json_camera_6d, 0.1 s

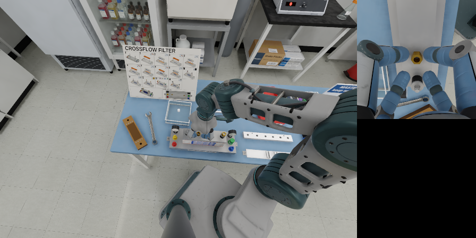R 97 56 651, 0 46 89, -77 56 -29, 36, tips 0 -28 157, 27 0 157, 0 27 157, -27 0 157. Base. Head 43 62. Camera 744, 0 -46 -89
{"arm": {"position": [0.097, 0.056, 0.651], "rotation": [0.635, 0.686, -0.356, -0.773, 0.563, -0.293], "gripper": 0.036, "thumb": [0.000, -0.028, 0.157], "index": [0.027, 0.000, 0.157], "middle": [0.000, 0.027, 0.157], "ring": [-0.027, 0.000, 0.157]}, "base": [0.000, 0.000, 0.000], "head": [0.758, 1.087]}

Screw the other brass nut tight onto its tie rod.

{"arm": {"position": [0.097, 0.063, 0.665], "rotation": [0.631, 0.688, -0.360, -0.776, 0.558, -0.293], "gripper": 0.036, "thumb": [0.000, -0.028, 0.157], "index": [0.027, 0.000, 0.157], "middle": [0.000, 0.027, 0.158], "ring": [-0.028, 0.000, 0.157]}, "base": [0.000, 0.000, 0.000], "head": [0.758, 1.087]}
